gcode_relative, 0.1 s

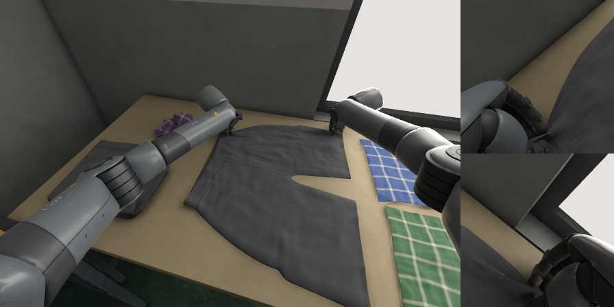R 804 -347 766, -1 -1 -100, 98 -18 -1, 7, tips 18 40 120, 25 62 123, 6 66 123, -14 64 121. L 770 74 767, 0 0 -100, -98 18 0, 9, tips 18 -38 121, 25 -62 123, 6 -65 123, -14 -63 121. Base. Head 5 45. Camera 131 7 1285, 70 6 -71, 9 -100 0

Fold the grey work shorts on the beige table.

T1 G91 G1 X-1.1 Y0.0 Z-0.5 A0.0 B0.0 C0.0 S7.1
T1 M100 (thumb) 0.8 1.5 -1.4
T1 M100 (index) 0.0 -1.4 -1.0
T1 M100 (middle) 0.0 -1.7 0.0
T2 G91 G1 X-0.7 Y-0.6 Z0.0 A0.0 B0.0 C0.0 S9.9
T2 M100 (thumb) 0.6 -1.2 0.1
T2 M100 (index) 0.0 1.8 -0.5
T2 M100 (middle) 0.0 1.3 0.4
T2 M100 (ring) 0.1 1.3 0.0
